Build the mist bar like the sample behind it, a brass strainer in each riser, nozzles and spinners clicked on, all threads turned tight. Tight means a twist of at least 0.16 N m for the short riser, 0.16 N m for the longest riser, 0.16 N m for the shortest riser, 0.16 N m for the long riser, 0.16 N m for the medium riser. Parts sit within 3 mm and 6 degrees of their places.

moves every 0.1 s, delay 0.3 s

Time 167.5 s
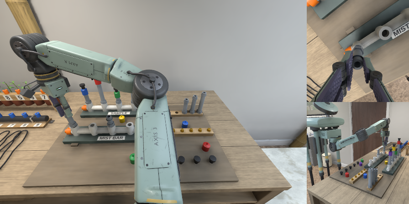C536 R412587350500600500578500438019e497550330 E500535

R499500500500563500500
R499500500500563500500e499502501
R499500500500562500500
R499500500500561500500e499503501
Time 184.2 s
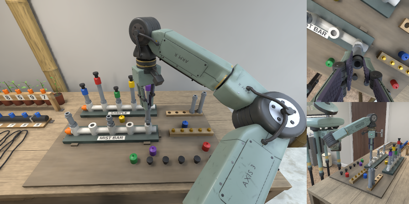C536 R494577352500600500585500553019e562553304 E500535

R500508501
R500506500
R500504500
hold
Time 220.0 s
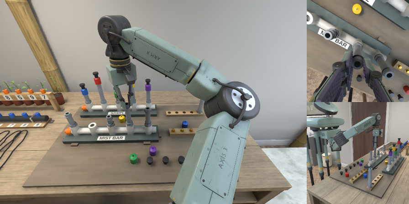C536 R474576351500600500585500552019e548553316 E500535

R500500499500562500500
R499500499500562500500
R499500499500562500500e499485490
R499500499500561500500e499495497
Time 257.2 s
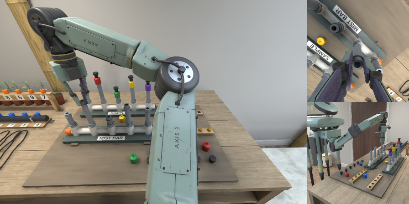C536 R432572350500600500416500446019e514540323 E500535

R500500500501563500500e500501501
R500500501500562500500e500502501
R500500501500562500500e500499499
R500500500500558500510
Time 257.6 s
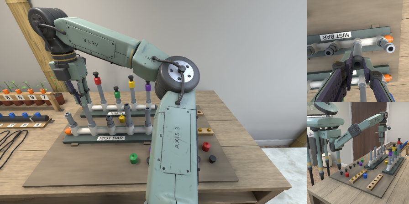C536 R432572350500600500402500520019e514540323 E500535

R501500500500538500500
R500500500500514500500
hold
R500500500500496500500
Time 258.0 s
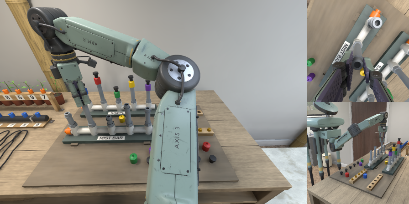C536 R432572350500600500453500588020e514539322 E500535

R500500500500476500500
R500500500500453500500
R500500500500441500500e497520513
R500500500500439500500
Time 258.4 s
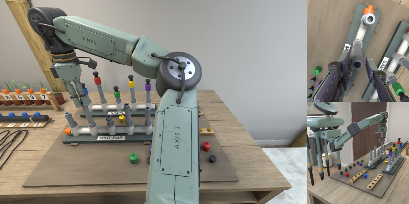C536 R432572350500600500463500593029e514537322 E500535

R500500500500439500500
R500500499500439500500
R500500499500438500500e497508504
R500501499500438500500e498504502
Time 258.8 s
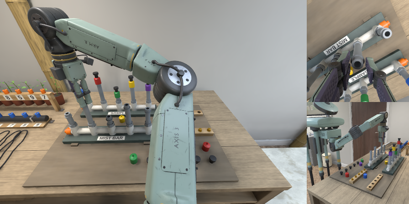C536 R432572350500600500406500533029e512546327 E500535

R500500500500440500500e499501501
R500500500500439500500e500500500
R500500500500439500500e500500500
R501500500500439500500e501499499
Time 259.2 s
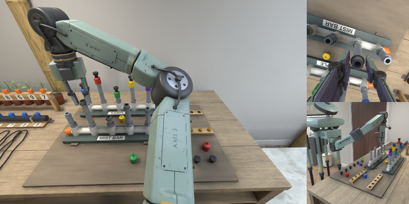C536 R432572350500600500409500458029e512548328 E500535

R501500500500440500500
R501500500501439500500e501499500
R500500500500439500500e500500500
R500499500500439500500e501496498
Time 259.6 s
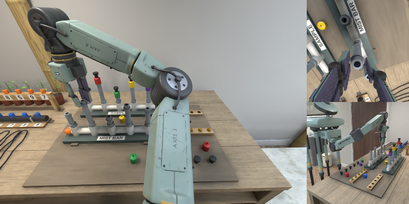C536 R432572350500600500473500404029e512549328 E500535

R500500500500439500500
R500500501500440500500e499499500
R500501501500439500500e500500500
R500500500500439500500e501496498
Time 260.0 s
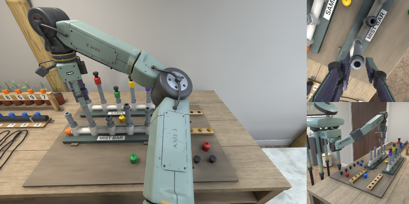C536 R433572350500600500558500418029e512549328 E500535

R500500500500439500500
R500500500500439500500e500500500
R500500501500439500500e500499500
R500500500501443500500
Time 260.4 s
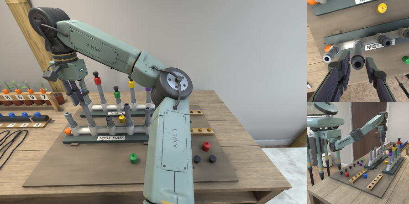C536 R433572350500600500600500491029e512549328 E500535

R500500500501464500500
R500501500500484500500
hold
hold
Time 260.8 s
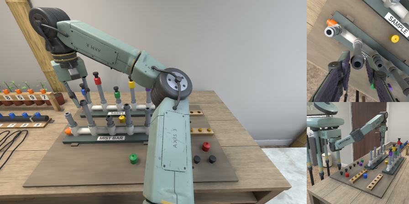C536 R433572350500600500573500569029e512550329 E500535

R500500500500501500480
hold
hold
hold
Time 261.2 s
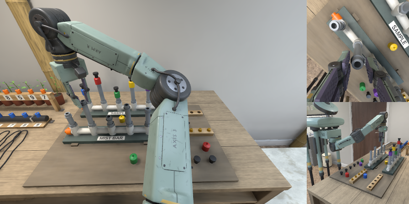C536 R433572350500600500562500578029e511551329 E500535

hold
hold
hold
hold
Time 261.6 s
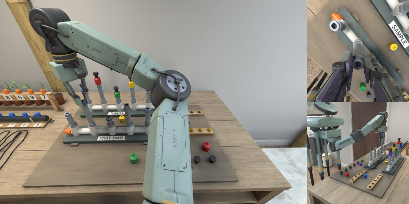C536 R433572350500600500563500578019e511551329 E500535

R500500500500504499500
R500500500500523499500
R500500500500544500500
R500500500500556500500
